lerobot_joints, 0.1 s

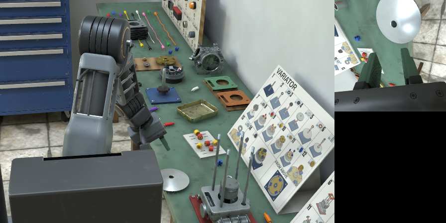R joints 22 25 122 -57 33 25, 413 -233 108, 1 -50 -86, -5 86 -50, 36. Torso joints 483. Base. Camera -789 24 946, 84 -19 -50, -19 -98 6
{"j1.pos": 21.6, "j2.pos": 25.2, "j3.pos": 122.3, "j4.pos": -57.1, "j5.pos": 33.4, "j6.pos": 24.5, "grip.pos": 38, "t1.pos": 483.2, "forward.pos": 0.0, "left.pos": 0.0, "turn_left.pos": 0.0}

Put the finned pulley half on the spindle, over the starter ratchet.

{"j1.pos": 13.8, "j2.pos": 27.6, "j3.pos": 126.7, "j4.pos": -78.2, "j5.pos": 43.6, "j6.pos": 51.4, "grip.pos": 38, "t1.pos": 483.1, "forward.pos": -0.1, "left.pos": 0.0, "turn_left.pos": 0.0}
